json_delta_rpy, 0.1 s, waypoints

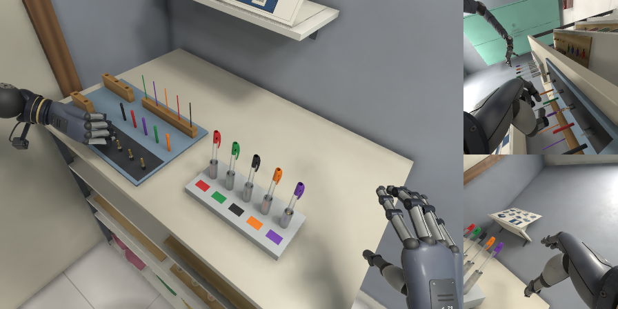R 542 -254 181, 67 61 -43, 32 28 91, 96, tips 15 -12 123, 21 106 124, 4 106 125, -13 107 122, -28 104 102. L 468 339 72, 90 -17 -41, 19 98 0, 6, tips 18 -32 106, 18 -62 108, 6 -43 74, -10 -40 66, -21 -39 60. Base. Camera 214 -183 553, 58 38 -72, 61 -79 8

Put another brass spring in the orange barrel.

{"right": {"position": {"x": 0.0, "y": 0.9, "z": 0.7}, "rotation": {"roll": -0.1, "pitch": -0.3, "yaw": -0.1}, "thumb": {"thumb_x": 0.0, "thumb_y": 0.1, "thumb_z": 0.0}, "index": {"index_x": 0.0, "index_y": -0.1, "index_z": 0.0}, "ring": {"ring_x": 0.0, "ring_y": -0.1, "ring_z": 0.0}}, "left": {"position": {"x": -4.5, "y": 26.7, "z": -12.2}, "rotation": {"roll": 0.2, "pitch": 0.6, "yaw": 0.8}, "grip": 0.05, "thumb": {"thumb_x": 0.1, "thumb_y": -0.3, "thumb_z": 0.5}, "index": {"index_x": -0.1, "index_y": -0.1, "index_z": 0.9}, "middle": {"middle_x": 0.0, "middle_y": -0.1, "middle_z": -0.8}, "ring": {"ring_x": -0.1, "ring_y": -0.1, "ring_z": -0.5}, "little": {"little_x": -0.5, "little_y": 0.0, "little_z": 0.0}}, "base": {"forward": -0.2, "left": 0.0, "turn_left": 0.0}}
